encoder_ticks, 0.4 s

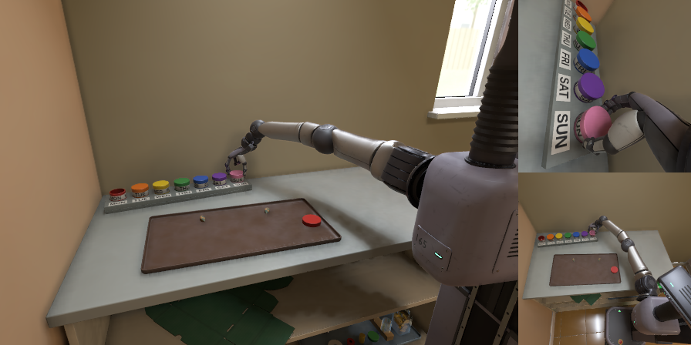R joints 109 76 56 29 -61 -54 -21, 417 -697 60, -2 4 -100, 85 -53 -4, 52, tips 13 7 105, 20 72 106, 5 71 105, -9 36 48. Torso joints 726. Base. Camera 510 387 461, -16 -92 -35, -99 17 0
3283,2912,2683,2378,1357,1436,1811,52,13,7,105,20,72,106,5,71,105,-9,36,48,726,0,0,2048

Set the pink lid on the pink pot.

3267,2909,2684,2372,1373,1442,1804,38,13,10,105,20,70,106,5,69,105,-9,36,48,726,0,0,2048
